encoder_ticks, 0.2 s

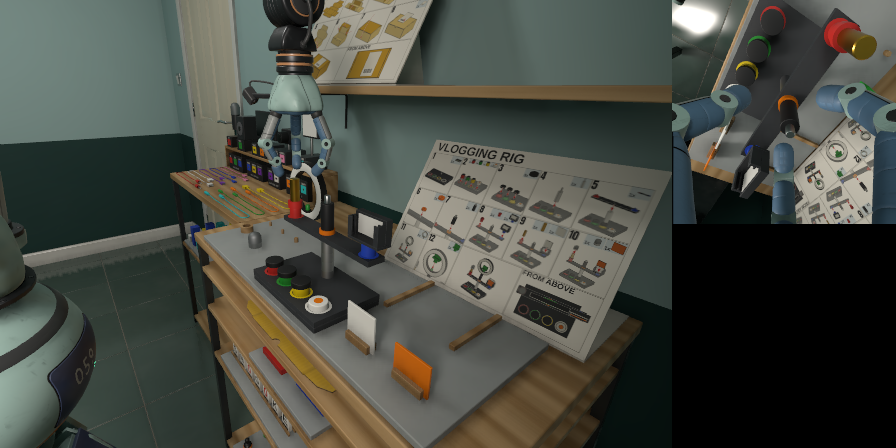R joints -14 9 106 -1 57 -5, 416 107 1066, 0 2 -100, 94 33 1, 56, tips 0 -36 147, 31 18 147, -31 18 146. Torso joints 279. Base. Camera 281 -512 1195, 30 89 -35, 95 -32 1
1889,2150,3259,2040,2695,1991,56,0,-36,147,31,18,147,-31,18,146,279,0,0,2048

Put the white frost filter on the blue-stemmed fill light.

1962,2148,3300,2047,2658,1916,70,0,-43,147,37,22,147,-37,21,146,279,0,0,2048
